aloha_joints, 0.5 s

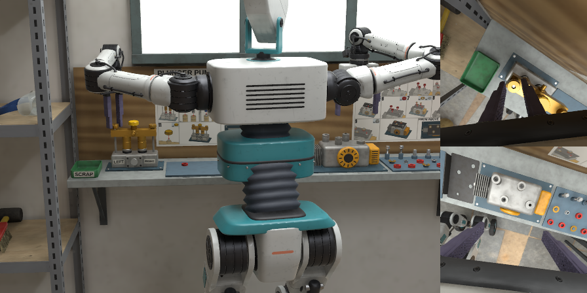R joints 13 101 7 122 -70 102 -147, 311 -401 221, 0 0 -100, 0 -100 0, 128. L joints 97 53 -87 65 -90 99 -134, 545 433 164, 0 0 -100, 56 -83 0, 34. Torso joints 326. Base. Camera -1679 457 631, 95 -18 -25, -19 -98 -1
[1.690, 0.923, -1.525, 1.132, -1.564, 1.731, -2.341, 0.26, 0.227, 1.756, 0.129, 2.121, -1.223, 1.774, -2.565, 1.00, 0.326, 0.000, 0.000, 0.000]

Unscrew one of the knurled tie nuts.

[1.692, 0.924, -1.535, 1.133, -1.557, 1.723, -2.569, 0.17, 0.232, 1.747, 0.121, 2.125, -1.231, 1.775, -2.562, 1.00, 0.328, 0.000, 0.000, 0.000]
